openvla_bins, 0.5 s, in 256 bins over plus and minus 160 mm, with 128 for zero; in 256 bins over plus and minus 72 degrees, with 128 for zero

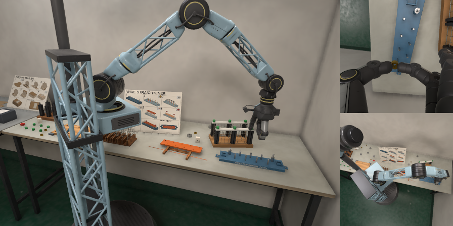R 453 117 1035, -2 93 36, 22 -35 91, 9, tips 0 -20 158, 30 99 175, 0 12 161, -30 99 175. Base. Camera 653, 2 -93 -36

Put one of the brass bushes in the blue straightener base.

174 187 145 127 127 128 0 128 128 128 128 128 128 128 128 128 128 128 128 128 128 128
